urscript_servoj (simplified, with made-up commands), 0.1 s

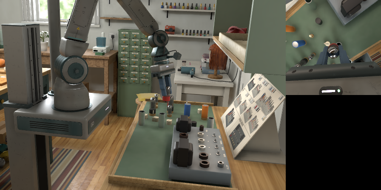R joints -42 11 -24 131 -12 30 58, 444 96 164, 23 -11 -97, -48 -88 -1, 27. Torso joints 568. Base. Camera 545 -1118 496, -16 95 -28, 98 17 4
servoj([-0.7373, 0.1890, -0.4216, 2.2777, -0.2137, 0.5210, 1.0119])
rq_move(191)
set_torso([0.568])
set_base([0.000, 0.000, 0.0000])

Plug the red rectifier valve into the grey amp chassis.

servoj([-0.6821, 0.2515, -0.5306, 2.2198, -0.1864, 0.5813, 1.2211])
rq_move(254)
set_base([0.000, 0.000, -0.0003])
